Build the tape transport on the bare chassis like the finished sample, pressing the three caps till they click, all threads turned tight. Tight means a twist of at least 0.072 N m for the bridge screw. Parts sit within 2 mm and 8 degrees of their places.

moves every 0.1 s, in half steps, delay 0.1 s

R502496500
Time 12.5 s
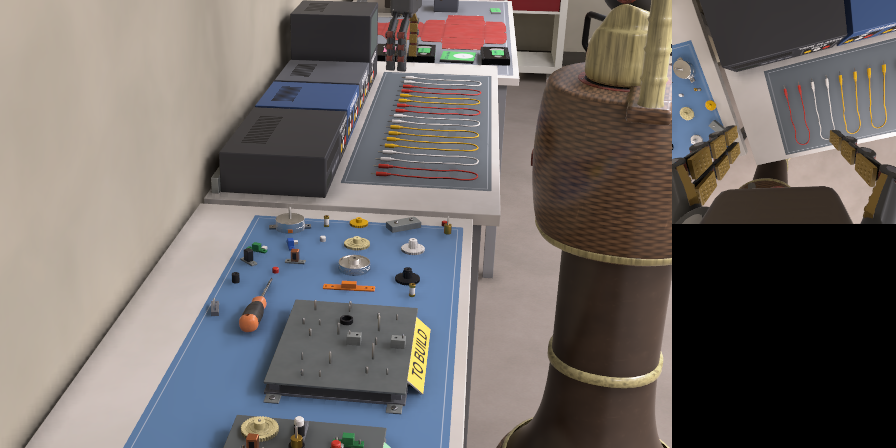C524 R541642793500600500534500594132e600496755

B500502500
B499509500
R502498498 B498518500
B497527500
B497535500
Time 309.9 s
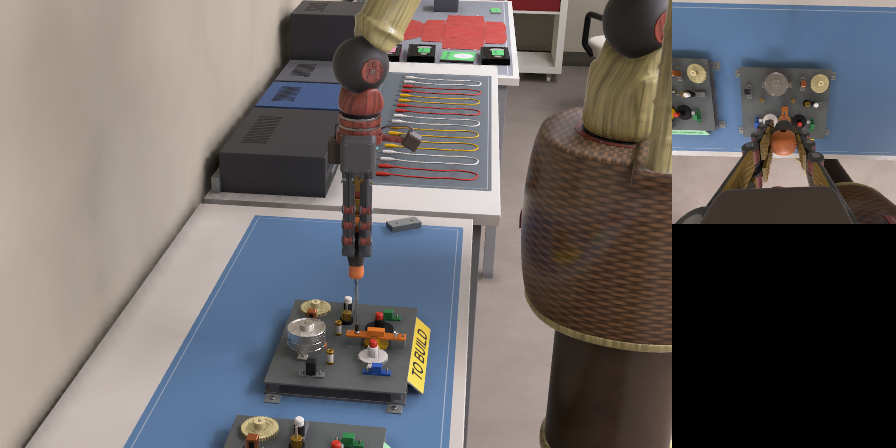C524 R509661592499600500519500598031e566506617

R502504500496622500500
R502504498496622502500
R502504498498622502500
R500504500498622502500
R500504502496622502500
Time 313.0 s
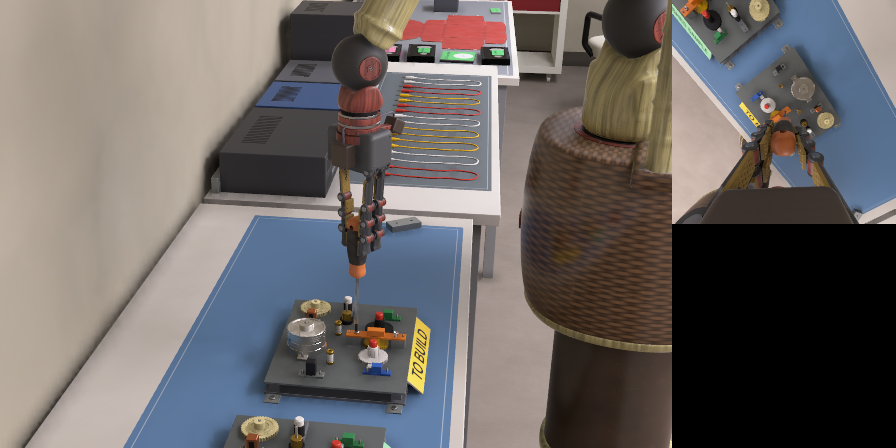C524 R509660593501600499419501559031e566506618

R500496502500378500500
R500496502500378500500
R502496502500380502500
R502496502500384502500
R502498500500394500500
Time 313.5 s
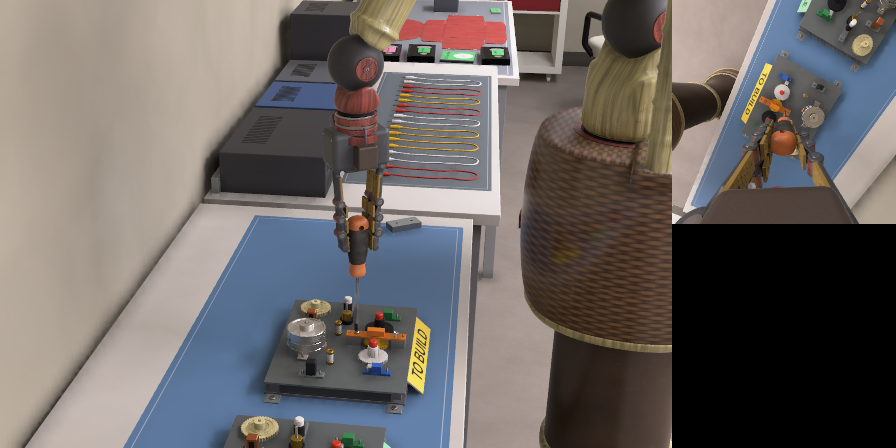C524 R508660593501600500411501454031e565507618

R502502500500434500500
R502506500500482500500
R502504502500538502500
R504502502500582502500
R506502502500608502500
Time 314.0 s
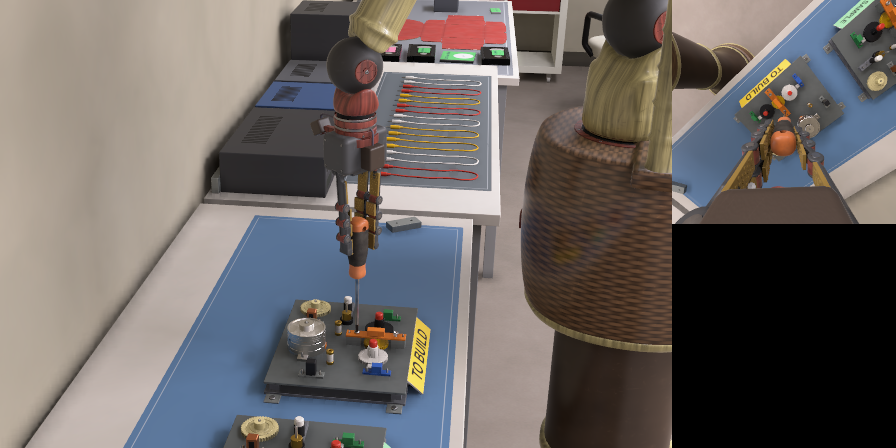C524 R508661593502600501422502437031e565507617

R506502502498620502500
R506502502498624502500
R506502500498624502500
R504502498498624502500
R504502498498626500500
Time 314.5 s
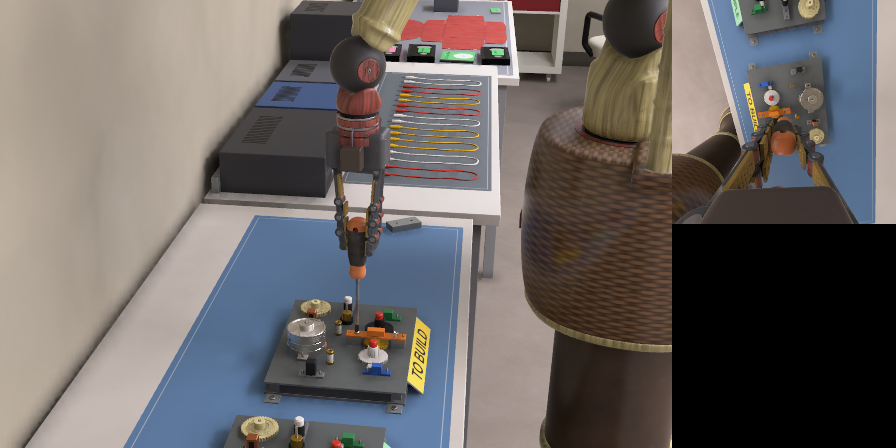C524 R509661593501600499407501538031e565507618

R504502500498628500500
R504502500498628500500
R506502498500628500500
R504502498500628500500
R504502498498630500500
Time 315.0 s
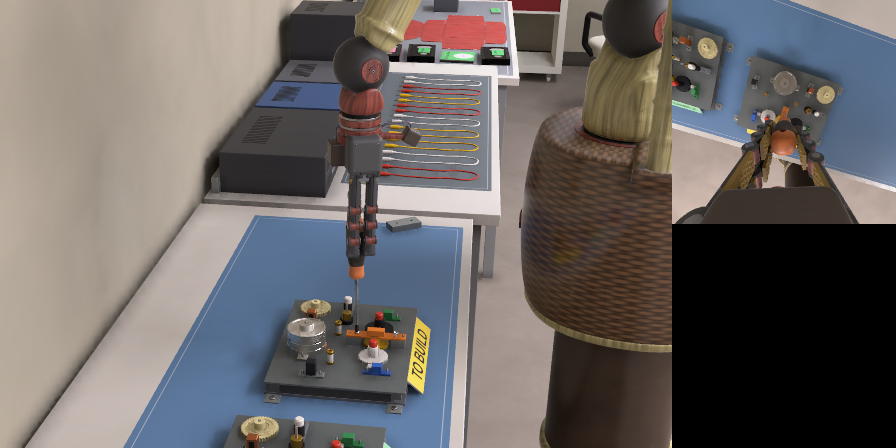C524 R509661592499600499491501600032e566507618

R504502500496630500500
R504502500498630500500
R502500500498630500500
R502500500496628500500
R500500500496628502500
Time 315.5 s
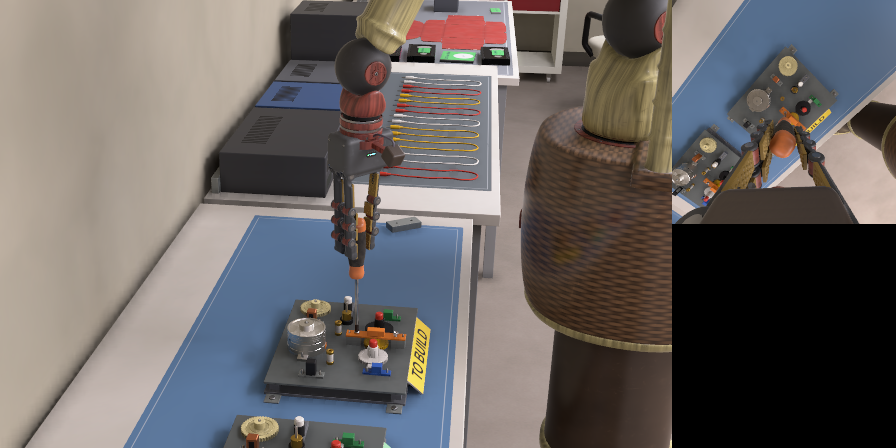C524 R509661592498600501586501551032e566507617

R500500502498628502500
R500500504498628502500
R500500502498626502500
R500500502498616502500
R502500502498576502500
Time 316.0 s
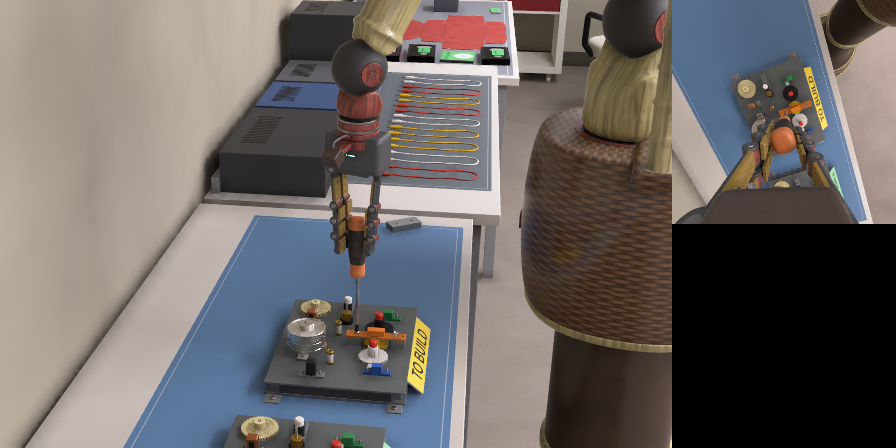C524 R508661592500600502585501447032e565507616

hold
hold
R504498502500506502500
hold
hold
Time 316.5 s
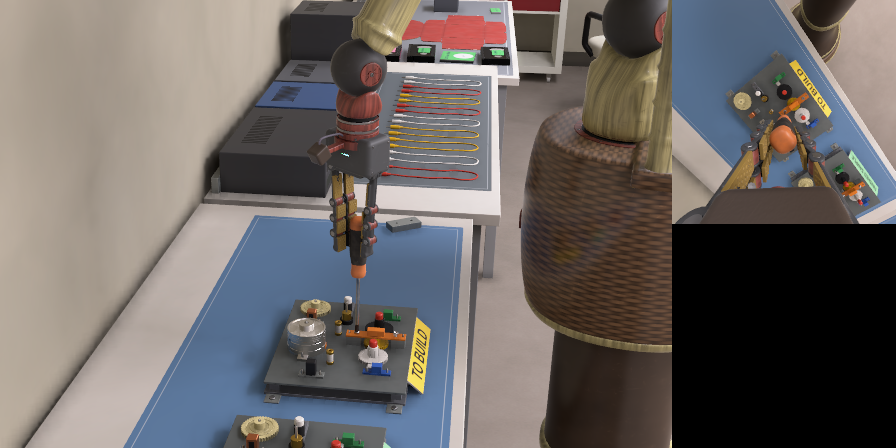C524 R508661592500600502572502431032e565508616

R502484502500504502500
R502470502500496502500
R504464500500470502500
R508470498502438502500
R514486499504408500500
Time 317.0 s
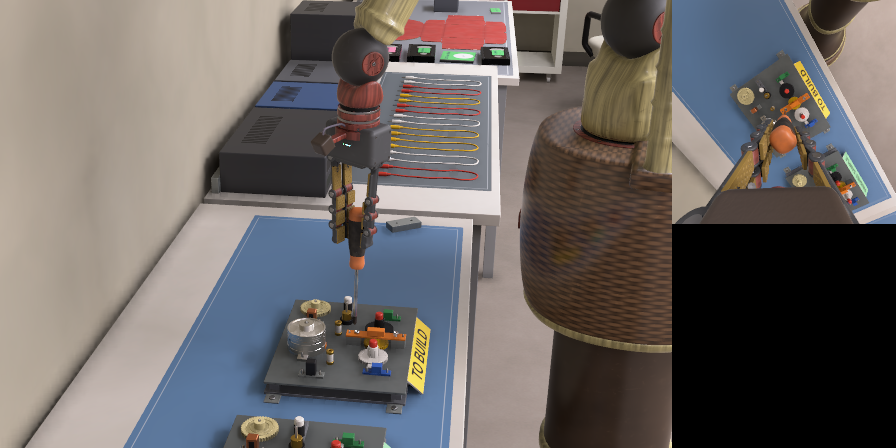C524 R508657592498600502581502442032e568505618

R514488495504392500500
R518488495504386500500
R520490499504384502500
R522490503502384502500
R524492503502384500500
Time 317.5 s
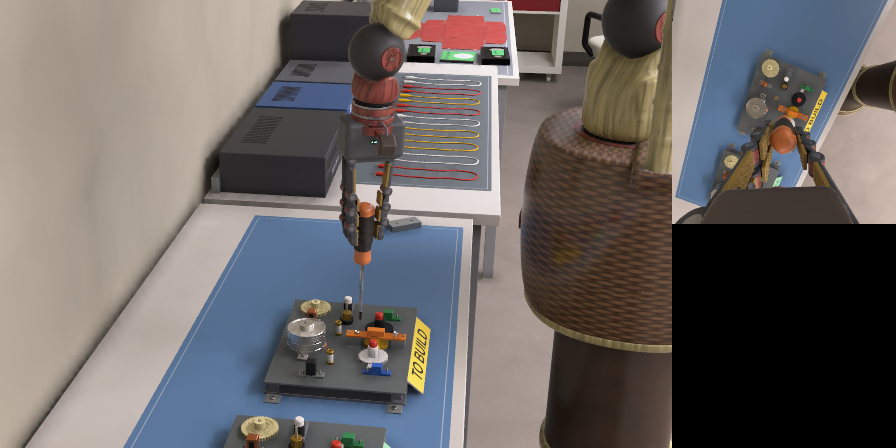C524 R512655591495600502593504537032e572502617

R522492505502384500500
R520494505504384502500
R518494505502384502500
R518496505502386500500
R516496507502388500500
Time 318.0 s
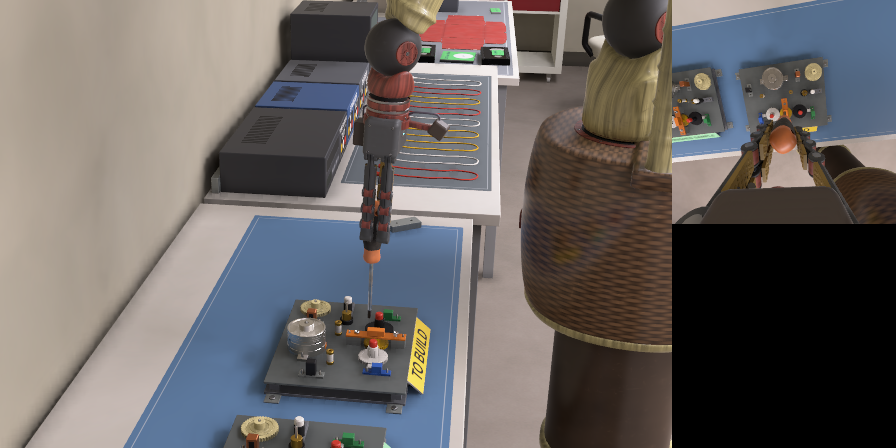C524 R517654591494600497514503599032e576500619

R514496507504388502500
R514496505502388502500
R512496505502388500500
R510496504502388500500
R508496504502386502500
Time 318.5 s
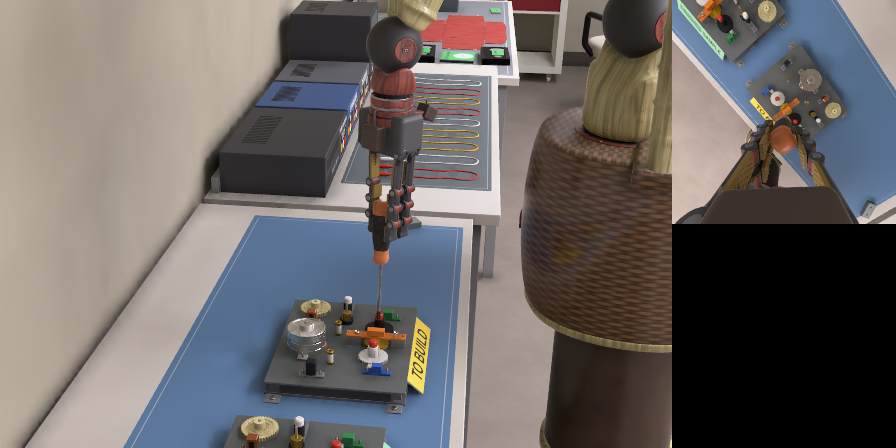C524 R520654593498600495423501564032e576499621

R508498502502384502500
R508498500502382500500
R508498498502382500500
R508498498500382500500
R510500496500382500500
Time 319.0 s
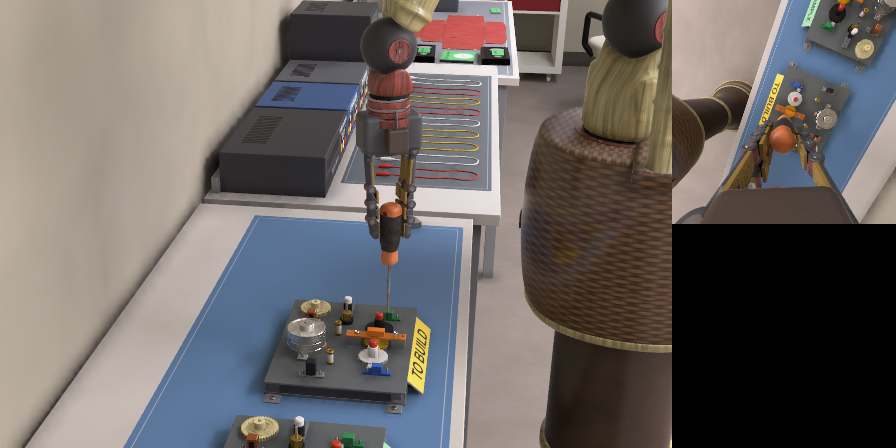C524 R521654592502600497407501464032e575500621

R510502494500384500500
R508502492500388502500
R506502492500394500500
R506504494500408500500
R504504496500428500500
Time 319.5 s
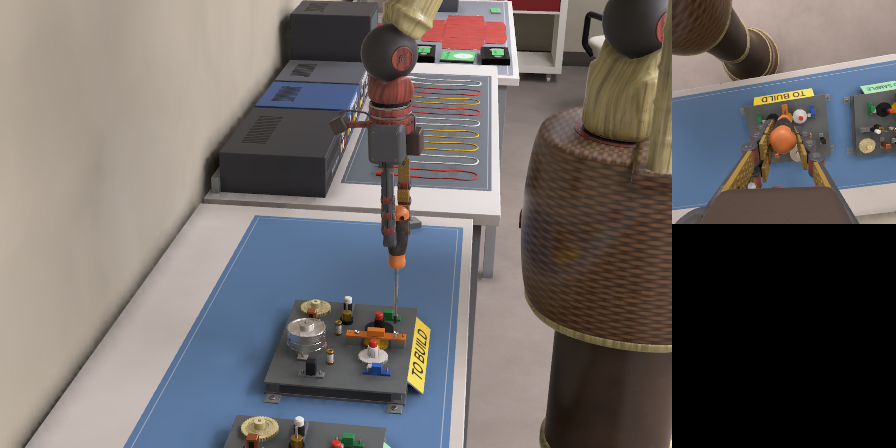C524 R522656591505600501482502402032e575502618

R504504498500450500500
R504504500500470500500
R504502500500486500500
hold
R502496502
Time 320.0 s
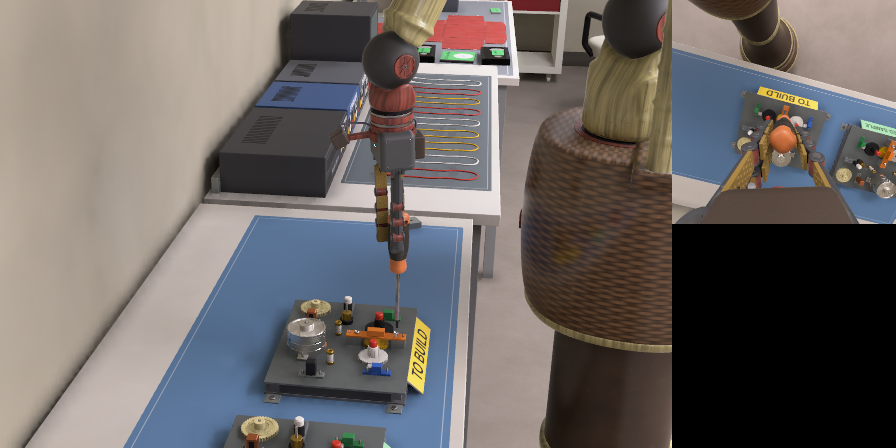C524 R523658590504600502515502401032e574503616

hold
hold
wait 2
R504496500500498500500
hold
hold
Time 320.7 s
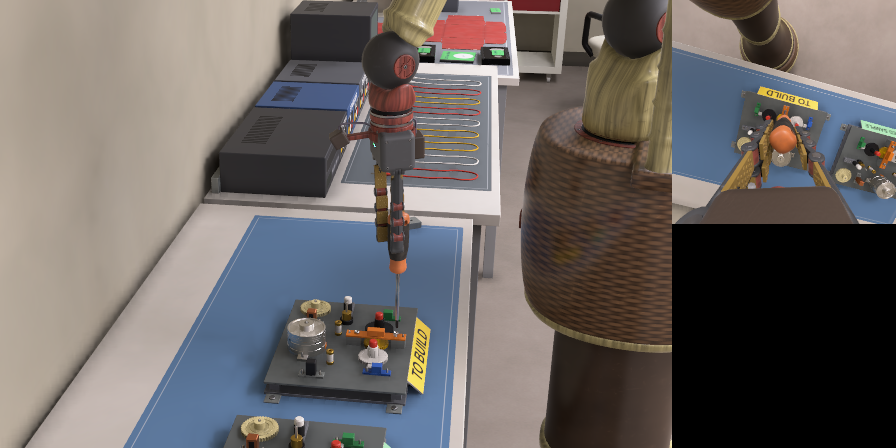C524 R523658590504600502516502401032e574503616

R502496502
hold
R500498500
R500500500
R500504500
R502506500
R504504502
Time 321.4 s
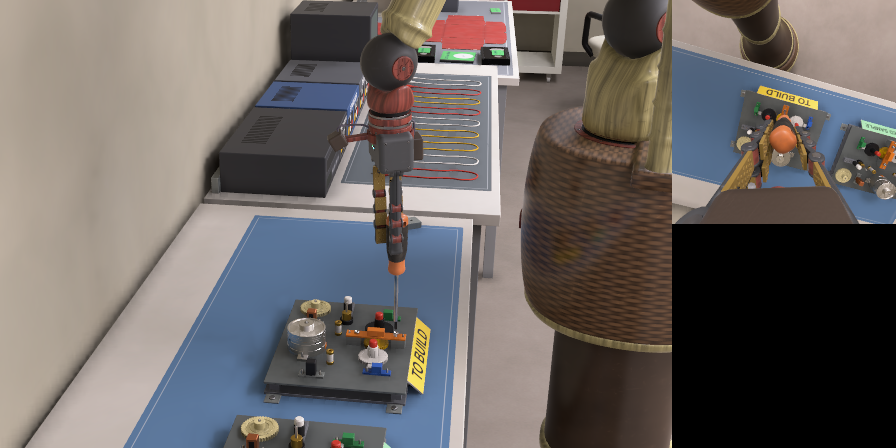C524 R522659590504600502516502401032e573504616

R504502502
R504504502
R504506502
R502504500
hold
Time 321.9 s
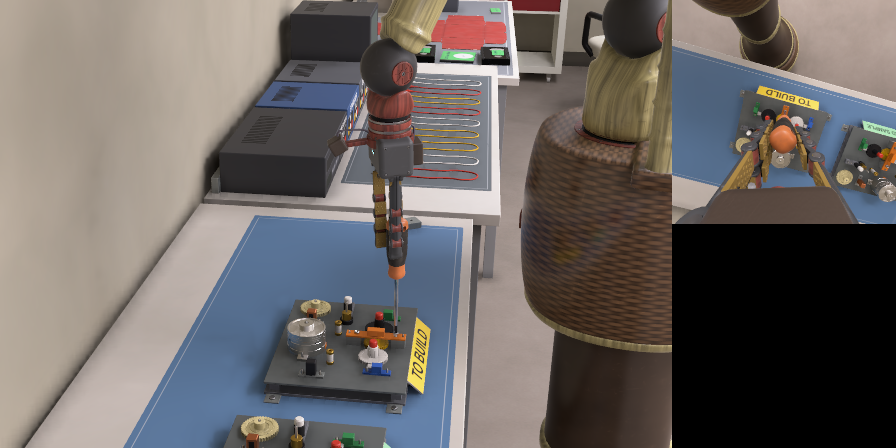C524 R522660590505600503516502401032e572505615

Re486498493
R504504502498500502500
hold
hold
R504504504500542502500
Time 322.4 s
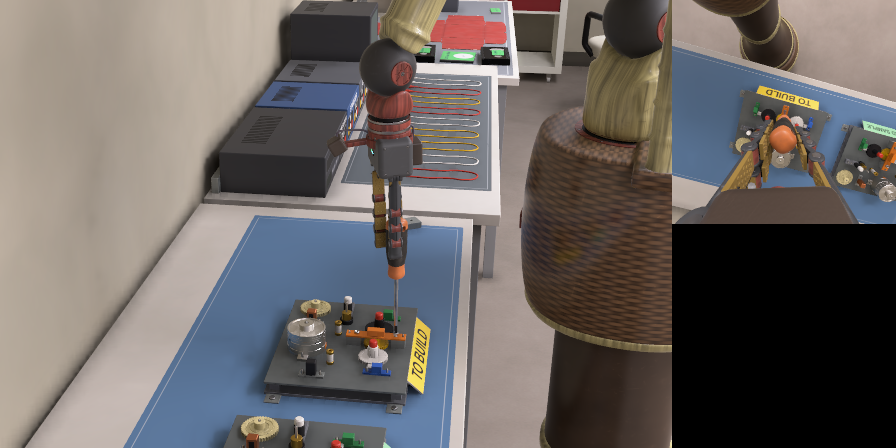C524 R522660590505600503516502401032e571504615

R504504506500584502500
R506504510498608502500
R508504510498616502500
R510504508500622502500
R512504507500622500500
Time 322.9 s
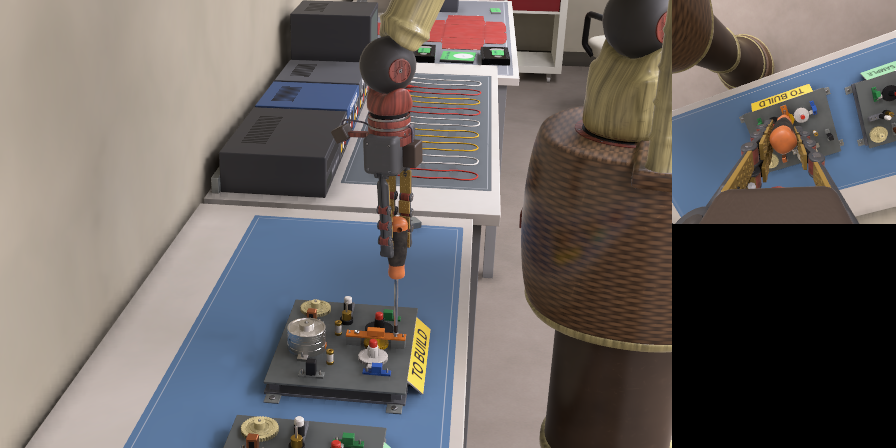C524 R522660591505600499448502415032e571504617

R512504505500622500500
R512504503500622500500
R512504501500622500500
R512504499498622500500
R512504499498620500500
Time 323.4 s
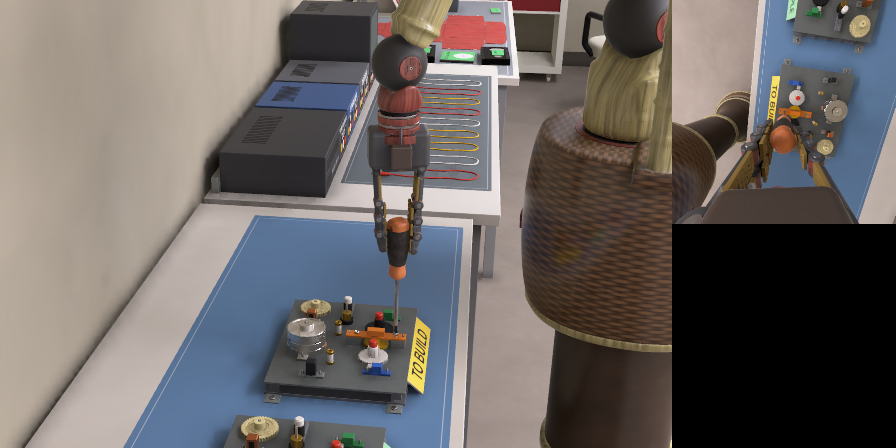C524 R524660592501600496400501508032e573502618

R512504497498616500500
R510504496500614498500
R510504494498612498500
R508504494498610498500
R506504492496610498500
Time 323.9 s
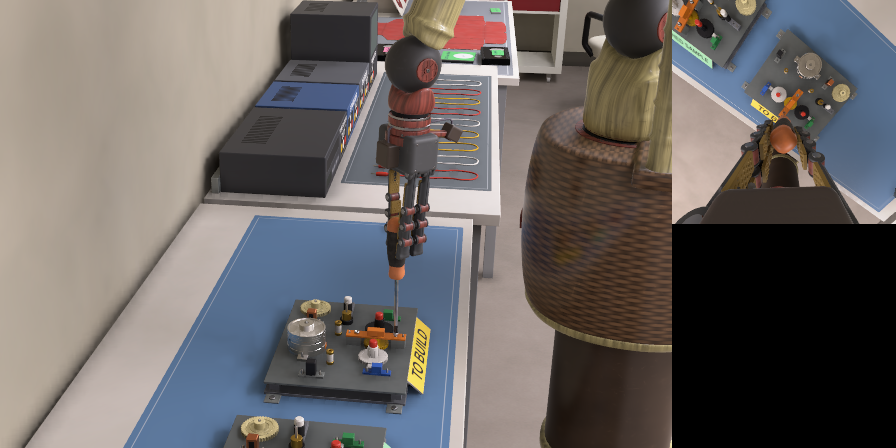C524 R526660591496600498457500590032e575501617

R504504492496610500500
R504504492496610500500
R502504492496612500500e487508487
R498504492496614500500e485510485
R496504494496616502500e486512489
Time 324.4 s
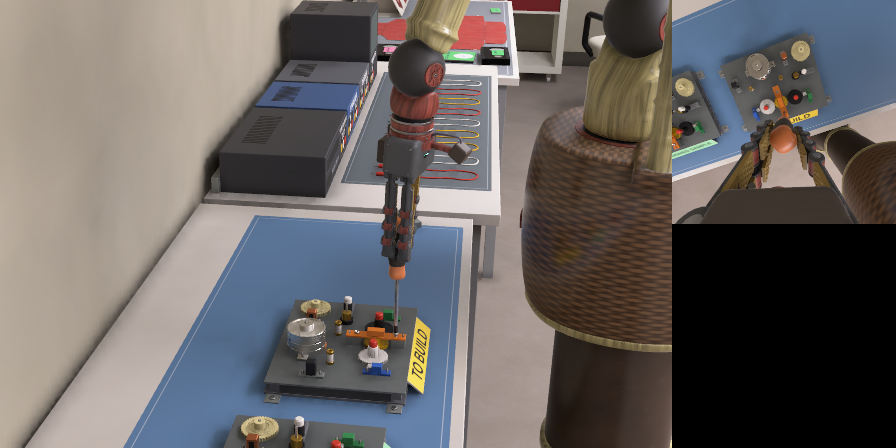C524 R526660589496600502553500585032e575501614

R496504496496618502500
R496504498496620502500
R494504500498620502500
R494504502498620504500
R496504506500618504500
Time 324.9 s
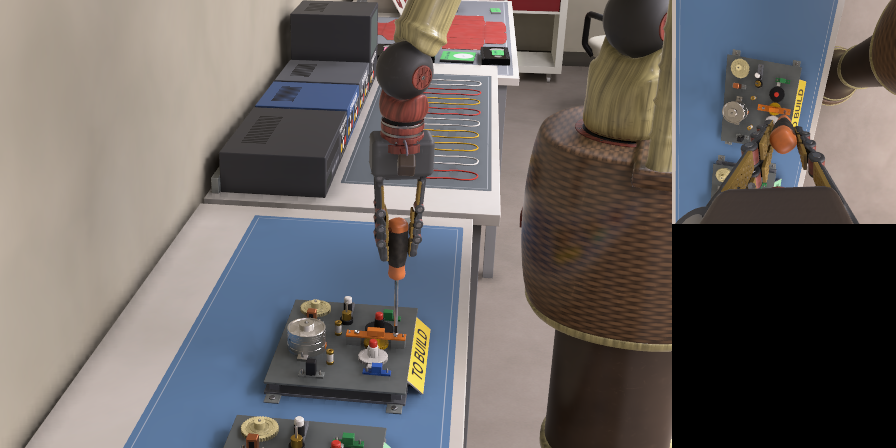C524 R524660588500600505600500495032e573503613

R498504506500604504500
R500504506500562502500
hold
hold
R504496502
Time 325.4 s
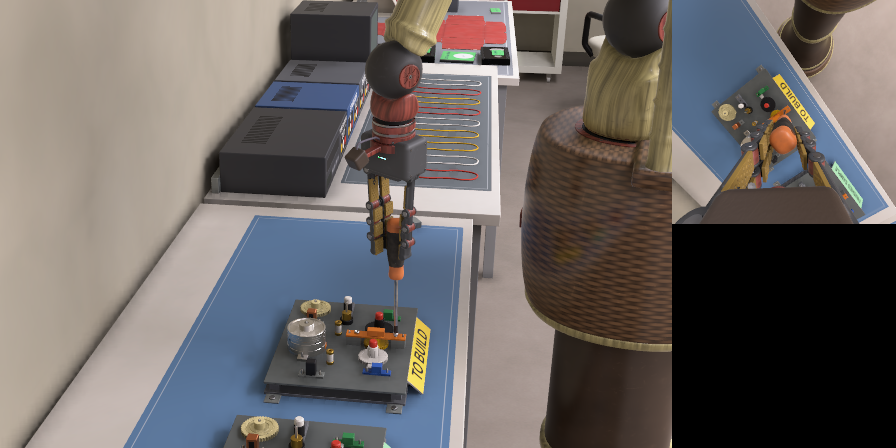C524 R522661588503600504573501432032e572504614

R504490502500494502500
R506488500500462502500
R508490498500428500500
R510494496500404500500
R510496498500392500500
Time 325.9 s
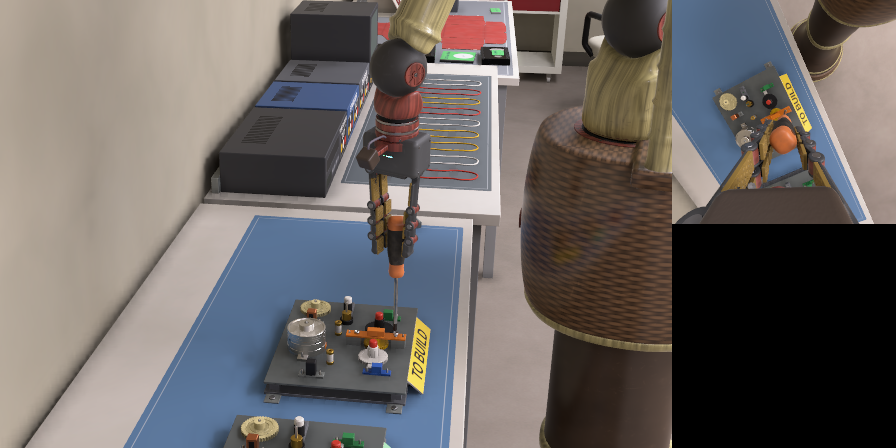C524 R523660588501600505589501454032e573503614

R512496501500386500500
R512496503500386500500
R512496505500386500500
R510496506500386500500
R508496506500386500500
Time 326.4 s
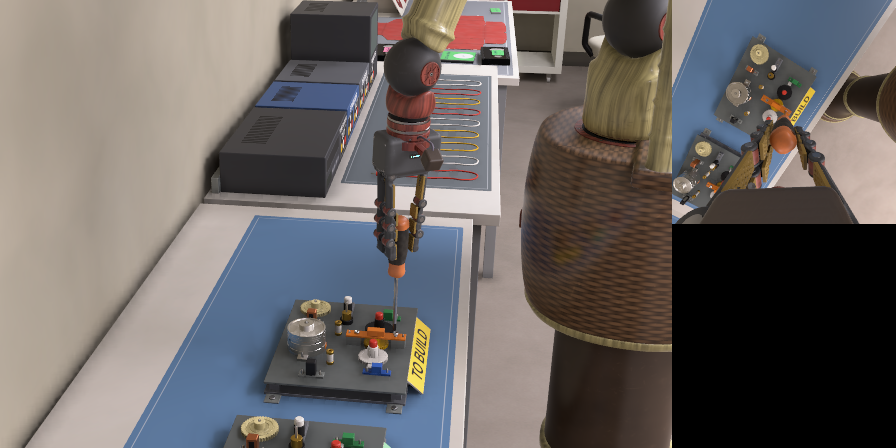C524 R525659588496600503586502551032e576501614

R508496506500386500500
R508496510500388500500
R504496510500390500500
R502496510500390500500
R502498510502390500500
